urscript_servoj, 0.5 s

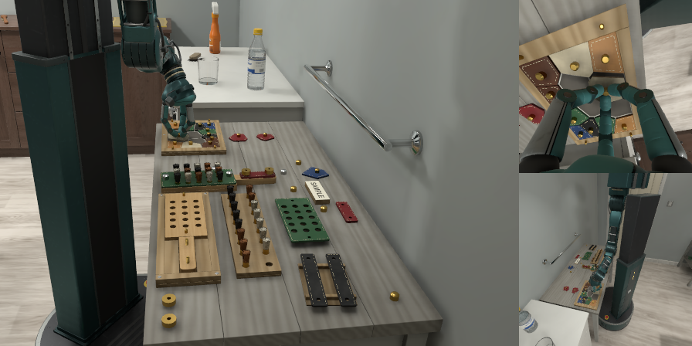R joints -119 8 77 -32 -110 -55, -15 284 35, 0 0 -100, -98 17 0, 8, tips 0 -12 152, 11 7 152, -10 6 152. Torso joints 762. Base. Camera 821 -853 576, -40 81 -43, 89 46 5
servoj([-2.0744, 0.1369, 1.3483, -0.5566, -1.9142, -0.9682])
rq_move(242)
set_thumb([0.000, -0.012, 0.152])
set_index([0.011, 0.007, 0.152])
set_middle([-0.010, 0.006, 0.152])
set_torso([0.762])
set_base([0.000, 0.000, 0.0000])

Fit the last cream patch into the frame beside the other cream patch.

servoj([-2.0825, 0.1288, 1.3355, -0.5504, -1.8997, -0.9502])
rq_move(255)
set_thumb([0.000, -0.007, 0.150])
set_index([0.005, 0.002, 0.149])
set_middle([-0.003, 0.002, 0.148])
set_base([0.000, 0.000, -0.0006])
